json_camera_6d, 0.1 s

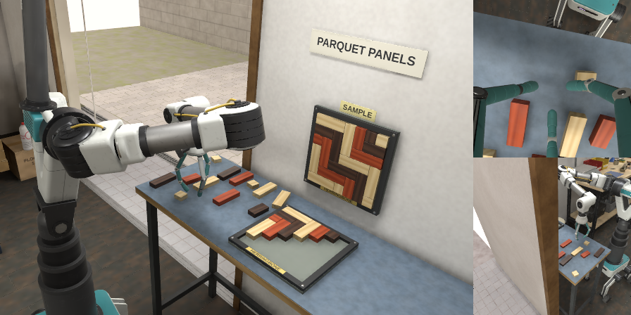R -139 109 1395, -4 89 46, -43 -43 79, 48, tips 0 -31 200, 27 15 200, -26 15 199. Base. Camera 797, 5 -89 -46
{"arm": {"position": [-0.139, 0.109, 1.395], "rotation": [-0.900, 0.164, -0.405, -0.434, -0.428, 0.793], "gripper": 0.048, "thumb": [0.000, -0.031, 0.200], "index": [0.027, 0.015, 0.200], "middle": [-0.026, 0.015, 0.199]}, "base": [0.000, 0.000, 0.000]}

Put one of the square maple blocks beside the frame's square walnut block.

{"arm": {"position": [-0.189, 0.104, 1.416], "rotation": [-0.921, 0.132, -0.367, -0.387, -0.437, 0.812], "gripper": 0.049, "thumb": [0.000, -0.031, 0.199], "index": [0.027, 0.015, 0.200], "middle": [-0.027, 0.016, 0.199]}, "base": [0.000, 0.000, 0.000]}
